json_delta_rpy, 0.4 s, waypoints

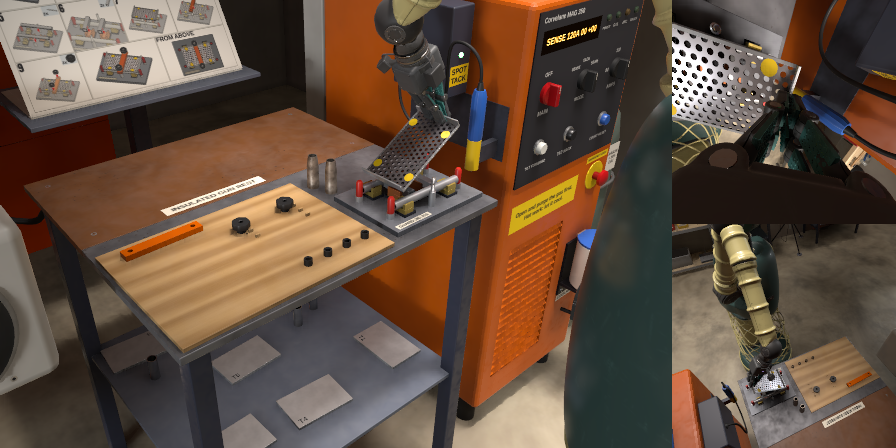R 592 -445 179, -16 -48 -86, -27 -82 50, 3. Camera 123 692 646, 45 -73 -52, -85 -52 -1

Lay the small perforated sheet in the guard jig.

{"arm": {"position": {"x": -4.5, "y": -15.5, "z": -59.4}, "rotation": {"roll": 12.7, "pitch": -4.2, "yaw": -0.6}, "grip": 0.00}}
